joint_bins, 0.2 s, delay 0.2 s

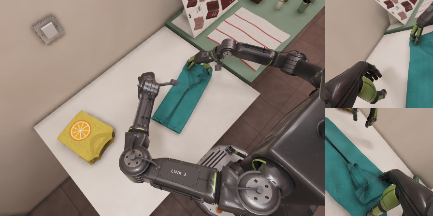R joints 36 36 -43 92 45 -60 6, 542 -172 17, 1 1 -100, 87 49 1, 96, tips 15 -9 124, 21 103 125, 4 103 125, -13 103 122, -28 101 104. L joints 78 35 -93 85 62 -41 31, 599 105 89, 5 -4 -100, -87 50 -7, 36, tips 15 -22 124, 21 -72 125, 4 -72 125, -13 -73 121, -28 -75 109. Torso joints 434. Base. Camera 168 379 942, 34 -25 -91, -67 -74 -4

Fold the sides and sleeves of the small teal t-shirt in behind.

128 128 128 128 128 128 128 254 128 128 128 128 128 128 129 129 128 128 128 128 128 128 128 128 128 128 128 128 128 128 94 128 128 128 128 128 128 128 128 128 128 128 128 128 128 128 128 128 128 128
